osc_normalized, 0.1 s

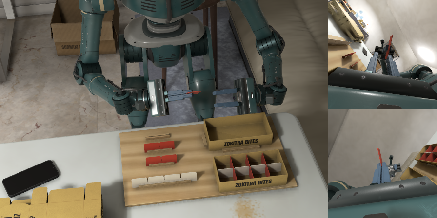R 451 23 225, 20 95 23, 71 2 -71, 1. L 446 113 188, 24 -95 22, -71 -1 71, 26. Base. Camera 1681 -139 1301, -74 5 -67, 11 99 -4

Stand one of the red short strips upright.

[0.000, 0.000, 0.000, 0.000, 0.000, 0.000, 1.00, -0.007, -0.014, 0.013, 0.000, 0.000, 0.007, 0.53, 0.000, 0.000, 0.000]
